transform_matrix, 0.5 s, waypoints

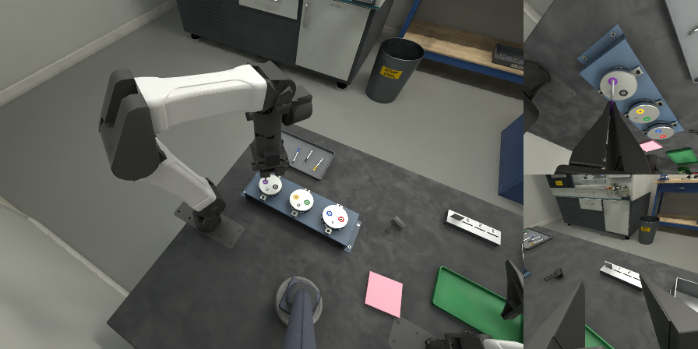R 283 -368 128, 80 53 -27, 58 -80 14, 75. L 220 211 116, -20 -17 -97, 65 -76 -1, 4. Camera -99 36 633, 48 28 -83, 51 -86 0
right matrix: 0.145 0.577 0.804 0.283 0.268 -0.805 0.530 -0.368 0.953 0.138 -0.271 0.128; gripper: 0.075
left matrix: 0.729 0.654 -0.202 0.220 0.633 -0.756 -0.166 0.211 -0.261 -0.006 -0.965 0.116; gripper: 0.004

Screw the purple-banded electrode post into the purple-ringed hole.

right matrix: 0.145 0.576 0.804 0.283 0.268 -0.806 0.529 -0.369 0.952 0.138 -0.271 0.128
left matrix: 0.740 0.641 -0.202 0.220 0.620 -0.767 -0.165 0.211 -0.261 -0.004 -0.965 0.116; gripper: 0.019
